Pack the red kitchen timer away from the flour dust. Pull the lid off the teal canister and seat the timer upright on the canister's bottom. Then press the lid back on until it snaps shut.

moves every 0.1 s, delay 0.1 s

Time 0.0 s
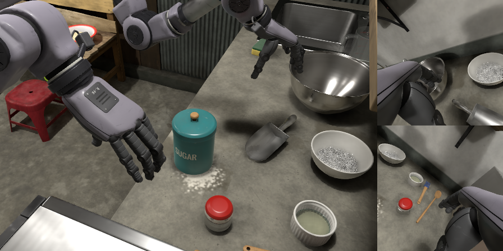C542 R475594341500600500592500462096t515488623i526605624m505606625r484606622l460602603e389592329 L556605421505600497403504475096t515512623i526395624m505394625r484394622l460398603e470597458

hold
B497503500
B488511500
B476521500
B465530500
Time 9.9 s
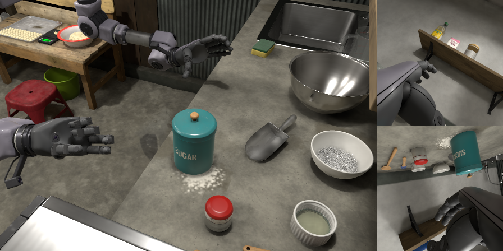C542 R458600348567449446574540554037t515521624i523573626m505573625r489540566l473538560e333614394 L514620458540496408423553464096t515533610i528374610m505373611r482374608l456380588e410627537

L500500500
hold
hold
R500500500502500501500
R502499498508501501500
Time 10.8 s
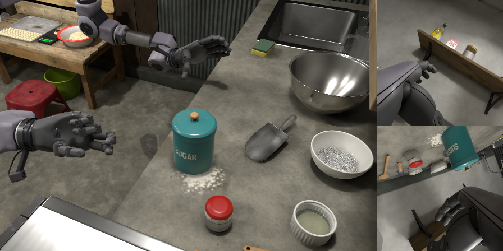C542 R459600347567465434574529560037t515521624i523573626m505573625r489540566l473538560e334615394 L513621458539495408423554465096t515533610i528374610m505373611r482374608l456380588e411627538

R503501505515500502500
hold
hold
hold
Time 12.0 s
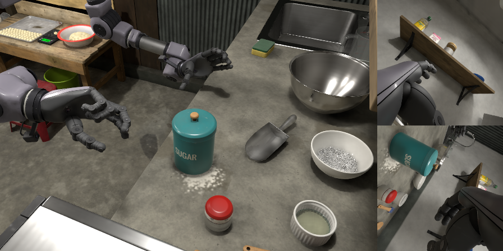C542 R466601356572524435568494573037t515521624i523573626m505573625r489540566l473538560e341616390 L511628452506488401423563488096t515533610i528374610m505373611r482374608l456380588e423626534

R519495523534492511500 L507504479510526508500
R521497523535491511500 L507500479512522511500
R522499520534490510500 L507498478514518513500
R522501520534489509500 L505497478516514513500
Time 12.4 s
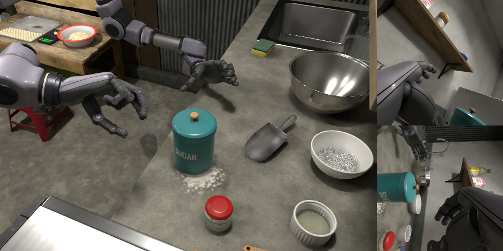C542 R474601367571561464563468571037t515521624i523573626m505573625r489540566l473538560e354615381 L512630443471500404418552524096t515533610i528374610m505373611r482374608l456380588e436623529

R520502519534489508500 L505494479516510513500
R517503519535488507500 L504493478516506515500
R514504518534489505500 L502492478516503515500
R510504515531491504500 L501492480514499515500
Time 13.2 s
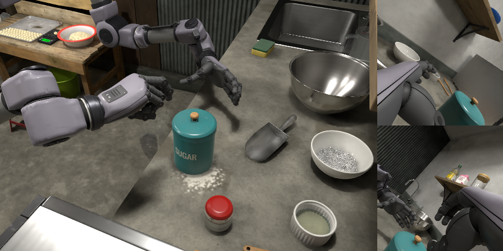C542 R484603383561569540555427541037t515521624i523573626m505573625r489540566l473538560e369612374 L513626428458519411410503543096t515533610i528374610m505373611r482374608l456380588e435622510

L500500499501499501500
hold
hold
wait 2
R506502503497499505500 L499505492500502500500
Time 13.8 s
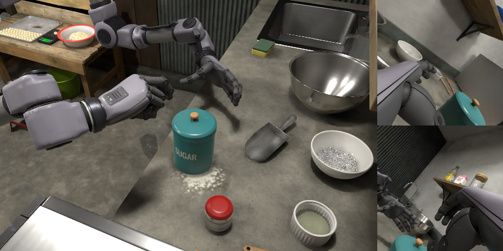C542 R484603384560567542555426539037t515521624i523573626m505573625r489540566l473538560e369612374 L514626427459519411409500542096t515533610i528374610m505373611r482374608l456380588e434622508

R511504506493498509500 L499512483500504500500
R516505509490498512500 L500517474500506500500
R516506509489498514500 L499520470500508500500
R517506510488498515500 L497521468500508500500
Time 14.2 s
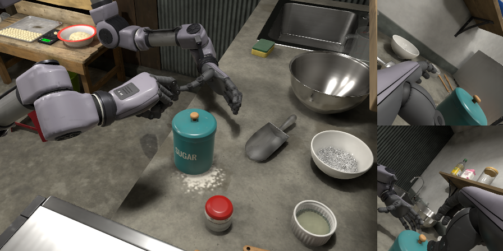C542 R488605386552577538561436546037t515521624i523573626m505573625r489540566l473538560e379614379 L513630421454519413412500547096t515533610i528374610m505373611r482374608l456380588e437620504

R518506510488497515500 L497520468500508500500t500498501i500502501m500502501r500501501l500501501
R517506511488497515500 L495517473501508500500t500496505i499505504m500505504r500504504l501503504
R517506510488498515500 L494512477501508500500t500496505m500505504
R517507511488498514500 L493509481501507500500t500496505i500504504m500505504r501505504l501504504
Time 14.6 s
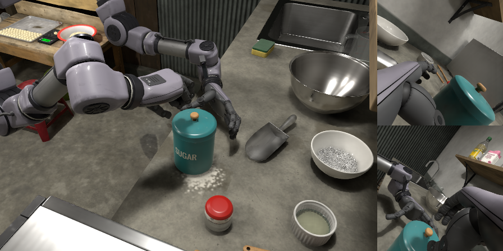C542 R494609389533591525571459557037t515521624i523573626m505573625r489540566l473538560e400614392 L511638409444518419418500557096t515531612i528376612m505375613r482375609l456381589e447613496

R517507511488497514500 L492507482501506499500t500496503i500501501m500501500l501503503
R517507511488497515500 L491505483500506499500t499485507i500507503m500504501
R516506510488498514500 L491505483500507500500t500500499i500501501m500500501
R513505509490498511500 L493504486501506500500t500495502i500506503m500502501
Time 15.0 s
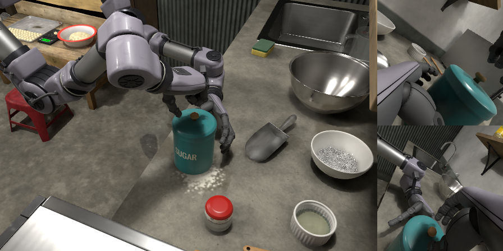C542 R501612393512599510574484565037t515521624i523573626m505573625r489540566l473538560e419608406 L507641401436519425424501565096t515523618i527381615m505380615r482380613l457385593e453607491

R509504507493498508500 L494502489501505500500t500486505i500510504m500505502
R504502503496499505500 L495502494t500506497i500498499m500499500
L498501498500501500500
R500500500 Lm500497499
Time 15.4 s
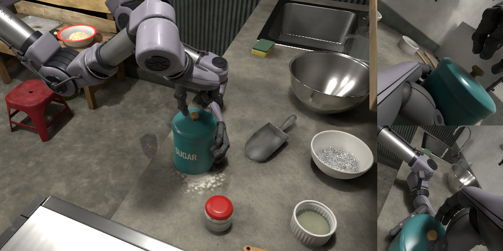C542 R504614396499600500574500567037t515521624i523573626m505573625r489540566l473538560e428602413 L504643396431519430429500570096t515514622i527388619m505383617r482380613l457385593e459601487

hold
L501500500
hold
Lt500496501i500504502m500503502r500504503l501503503
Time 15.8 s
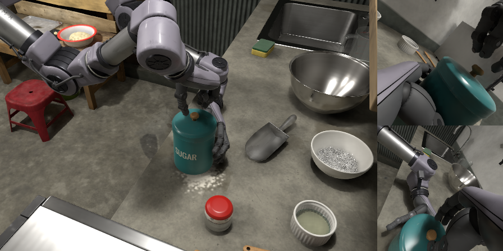C542 R504614396499600500574501567037t515521624i523573626m505573625r489540566l473538560e428602413 L504643396431519430429500571096t515526616i527381616m505380617r482380613l457385593e459601487

L500500500t500495502i499506504m500504504r501505504l501504504
Lt500495501m500504503r501505504l501505504
Lt500495502i500504503m500505503r501506503l501505503
Lt500496502i499505503m500506503r501506503l501505503
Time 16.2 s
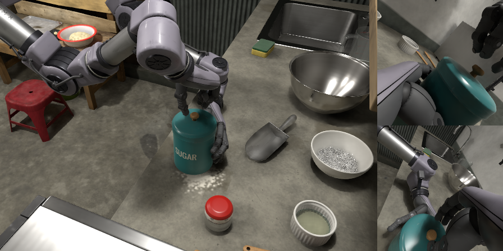C542 R504614396499600500574501567037t515521624i523573626m505573625r489540566l473538560e428602413 L504643396431519430429500571096t515522618i527386619m505384620r483384617l458389597e459601487

Lt500496502i499505503m500505503r501506503l501504503
Lt500498501i500501500m500505503l501504503
Li500499499m500505502r500504502l501504503
Lt500497502m500505502r500504502l501504503
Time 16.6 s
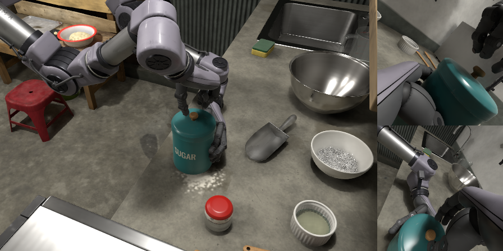C542 R504614396499600500574500567037t515521624i523573626m505573625r489540566l473538560e428602413 L504643396431519430429500571096t515517620i527389622m505390623r484391620l460395601e459601487

Lm500505501r500504501l501503502
Lt500496502m500499500r500504500l501503502
Lt500496502r500499500l501503502
Lt500496502l501504502
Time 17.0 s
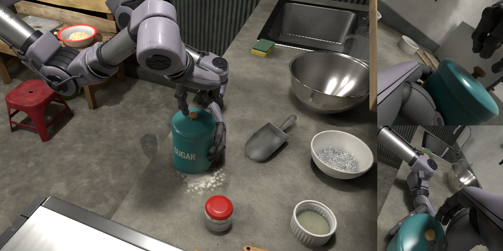C542 R504614396499600500574501567037t515521624i523573626m505573625r489540566l473538560e428602413 L504643396431519430429500571096t515514622i527388620m505394625r484395621l461400604e459601487

Lt500484503i500507502m500508501r500504501l500499500
Lt500465504i499517505m500514502r500504501l500499500
Lt501451499i499523505m500518501r500508502
Lt501453499i499520504r501509502
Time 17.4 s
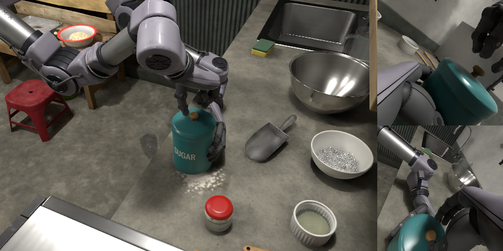C542 R504614396499600500574501567037t515521624i523573626m505573625r489540566l473538560e428602413 L504643396431519430429500571096t516509624i526392622m505394625r484394621l461401605e459601487

Lt502450500i498524506m500522500l499499500
Li498524506
Lt503449500i499524505l500501501
Li498524505m500521500r500508502l500503501
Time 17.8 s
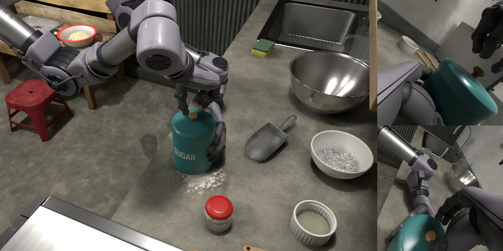C542 R504614396499600500574500567037t515521624i523573626m505573625r489540566l473538560e428602413 L504643396431519430429500571096t515509624i526393623m505394625r484395622l461401605e459601487

R500504500
R499510500 Li499523505r500508502l499498499
R497515500 Li499523505l499496498
R497516499
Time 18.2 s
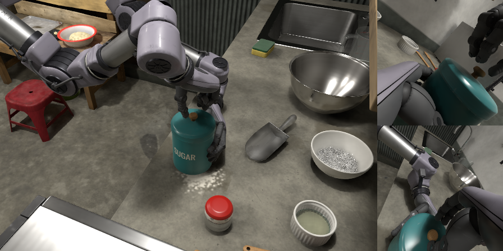C542 R504616396499600500574501567037t515521624i523573626m505573625r489540566l473538560e427603413 L504643396431519430429500571096t515509624i526392623m505394625r484395622l461400604e459601487

R498513499 Li499524505l500502501
Li499524505r500508502l500503502
hold
Rt500502500i500497499m500499500 Li499524505r500508502l500502501
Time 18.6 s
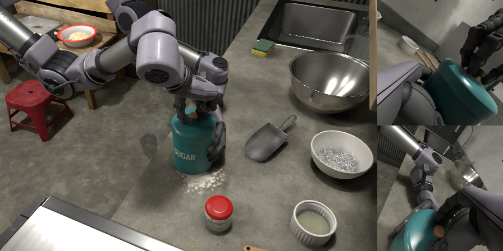C542 R503621395499600500574500567037t515521624i523573626m505573625r489540566l473538560e425605413 L504643396431519430429500571096t515509624i526392623m505394625r484394622l461401605e459601487

Rt500505500i499494499m500496500 Li499524505r500507502l500501500
Ri500495500
Rt500504500m500496500 Lt504448500i499523505r500508501l500503501
Rt500503500i500496500m500496500
Rt500503500i500495500m500496500 Li499523505r500507501l500501500
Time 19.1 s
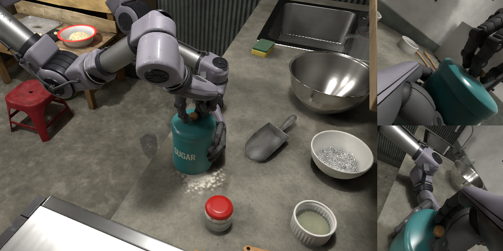C542 R503620395499600500574500567028t515526624i522568625m505569625r489540566l473538560e425605413 L504643396431519430429500571096t515509624i526392623m505394625r484395622l461402605e459601487

Rt500504500i500495500m500496500
Rt500504500i500495500m500496500
Rt500504500i499494500m500496500
Rt500499500i499494500m500496500
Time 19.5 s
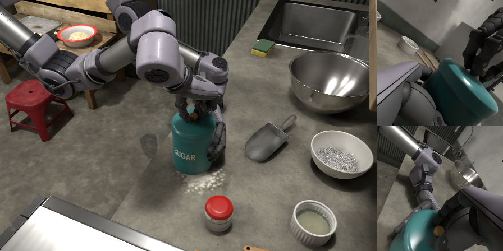C542 R503620395499600500574500567020t515529624i522563626m505564625r489540566l473538560e425605413 L504643396431519430429501570096t516509624i526392623m505395625r484395622l461403606e459601487

Ri499493500m500496501 Lt502448500i499523505r500508502l499499500
Ri499492499m500495500 Li499523505r500508502
Ri499491499m500495500 Li499523505r500508502l499502501
Rt500503500i500496499m500498499 Li499523505r500508502l499501500
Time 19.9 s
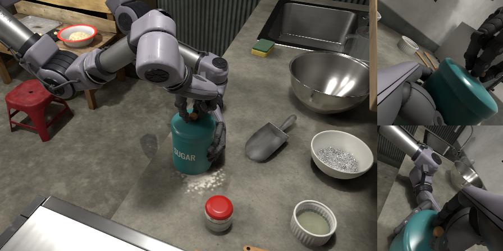C542 R503620396499600500574500567017t515527625i521558626m505560626r489540566l473538560e425604413 L504643396431519430429501570096t516509624i526392623m505394625r484395622l461402605e459601487

Rt501520494i499490496m500492496r500500498l500500498 Li499522505r500508502l499501500
Rt504536485i499482491m500485491r500500497 Lt502448500i499522505r500507502l499503501
Rt506545477i498476488m500479488r500500497l500500497 Li499522505r500507501l499501501
Rt506543477r500500497 Li499522505r500507501l499500500
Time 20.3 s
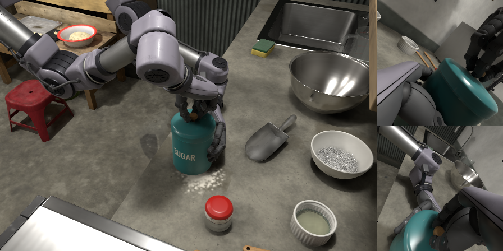C542 R503620396499600500574500567012t515530624i521556626m505558625r489540565l473538558e425605413 L504643396431519430429501570096t516509624i526392623m505394625r484395622l461403606e459601487

Rt506543477i498476488m500479488r500500497l500500498 Li499522505r500507501l499501500
Rr500500497l500500498 Li499522505r500508502l499501500
Rr500500497l500500498 Li499522505m500522501r500508502l498498499
Li499522505r500508502l498496498
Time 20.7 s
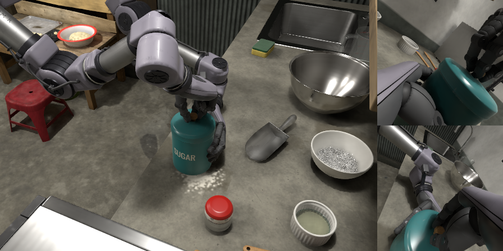C542 R503621396499600501574500567010t515531624i521555625m505557625r489540561l473538556e425605413 L504643396431519430429500570096t515509624i526392623m505394625r484394622l461402605e459601487

R500496499r500501497l500501498 Lt502449500i499522505r500508502l499497499
R500491500 Li500522505m500522500r500508502l500501500
R500487500t505539480i498478489m500480488r500501498l500501498 Li500522505r500508502
R501485500t505535483i498480491m500482490r500501498l500501498 Li500522505r500508502l499500500
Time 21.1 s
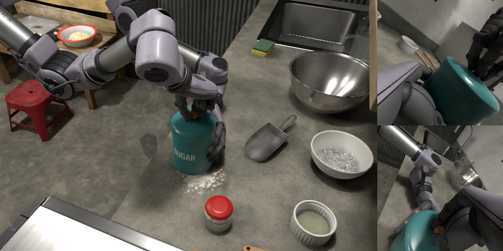C542 R503619395499600500574500567010t515532624i521555625m505558625r488541558l473538554e425604413 L504643396431519430429500571096t515509624i526392623m505394625r484394622l461399604e459601487

R501484500t504530487i499483493m500484492 Li500522505r500508502l499497499
R501485500t504533485i499482492m500483491r500501499 Li500522505r500508502l499498499
R500491501t505537482i498480490m500481489r500501500l500501499 Li500522505r500508502l500501500
Rt506540479i498478489m500479488 Lt503449500i500522505r500509502l500503501
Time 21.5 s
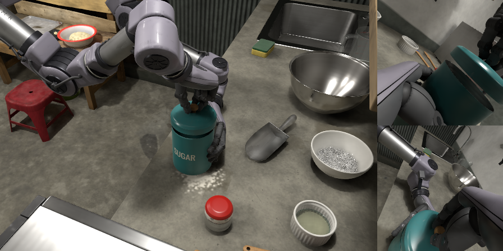C542 R503613395499600500574500567010t515531624i521555625m505558625r488542556l472539552e428602413 L504643396431519430429500571096t515509624i526392623m505394625r484394622l460398603e459601487

Rt506542477i498477488m500478487 Li500522505r500509502l500503502
Li500522505m500523500r500509502l500504502
R499500497 Li500522505r500509502l500503501
R495500486500502500500 Li500522505r500509502l500502501
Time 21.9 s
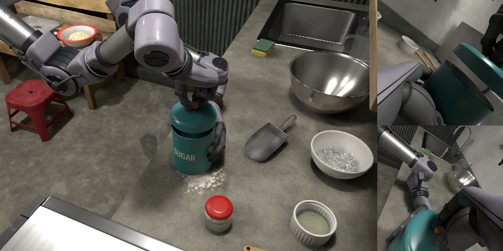C542 R503612395499600500574500567010t515532624i521555625m505557625r488543556l472540551e428602413 L504643396431519430429500571096t515509624i526392623m505394625r484394622l461402605e459601487

R490500473500503500500 Li500522505r500508501l500503501
R486501461500505500500 Li500521505m500522500r500508501l500501500
R483501453500506500500 Li500521505r500508501l499501500
R482501451500506500500 Li500521505r500508502l498496498
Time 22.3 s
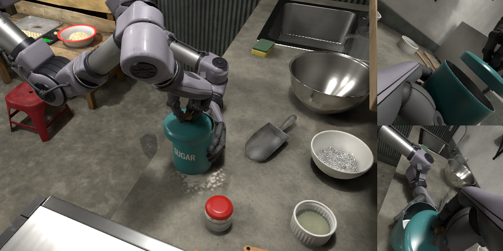C542 R499612383499600500577501563010t515532624i521555625m505557625r488543556l472540551e425603404 L504643396431519430429500571096t515509624i526392623m505394625r484395622l461402605e459601487

R482502451500506500500 Li500521505r500509502l498495498
R483504452500506500500 Lt503449500i500521505r500508502l499498499
R483509454500506500500 Li500521505r500508502l500502501
R487523465500504500500 Li500521505r500508502l500503502
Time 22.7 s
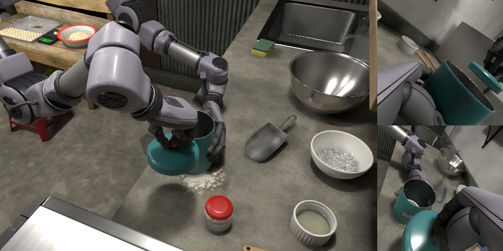C542 R492614363499600500583501556010t515532624i521555625m505557625r488543556l472540551e416603387 L504643396431519430429500571096t515509624i526392623m505394625r484394622l461399604e459601487

R492538479500503500500 Li500521505r499508502l500503501
R496548491 Li500521505r499508502l500503501
R498551497 Li500521505r499508502l499498499
R500550501499500499500 Li500521505r499508502l499496498
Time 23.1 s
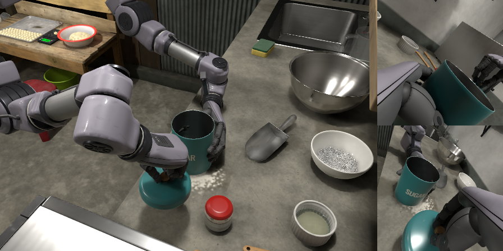C542 R488629355499600501585501553010t515532624i521555625m505557625r488543556l472540551e408605381 L504643396431519430429500571096t516509624i526392623m505394625r484394622l461402605e459601487

R500545501 Li500521505r499508502l499497499
R499534500 Li500521505r499509502l500502501
R500522500 Li500521505r499509502
R500516500 Li500521505r499509502l499500500
